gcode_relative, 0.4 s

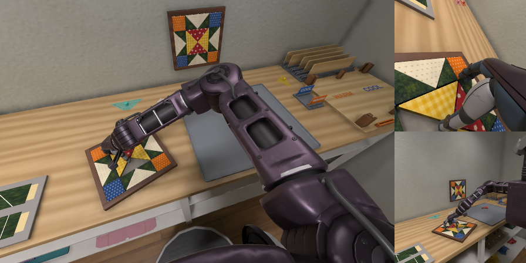R 472 167 28, 6 7 -100, 64 76 9, 76, tips 12 -5 104, 20 84 105, 5 84 105, -8 34 55, -18 32 50. Base. Head -17 52. Camera 124 -23 515, 59 -18 -78, -29 -96 0

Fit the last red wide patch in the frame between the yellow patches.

G91 G1 X2.6 Y-9.9 Z28.6 A-4.1 B3.3 C-2.3 S80.6
M100 (thumb) -0.1 -2.9 0.0
M100 (index) 0.0 2.9 0.0
M100 (middle) 0.1 3.4 0.0
